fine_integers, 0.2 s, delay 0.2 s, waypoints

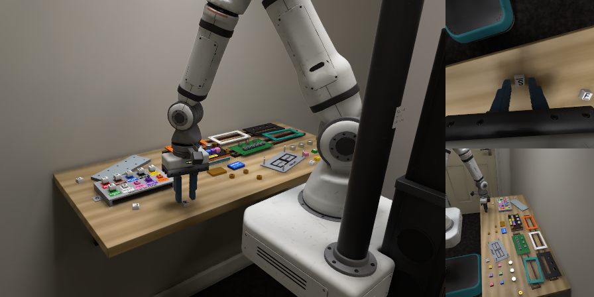R 363 208 29, 1 1 -100, 19 98 1, 28. Camera -328 664 498, 71 -59 -37, -63 -78 3
36304,20823,2942,2996,31225,126,2782

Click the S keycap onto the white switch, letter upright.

36227,20789,1368,2995,31231,120,2782
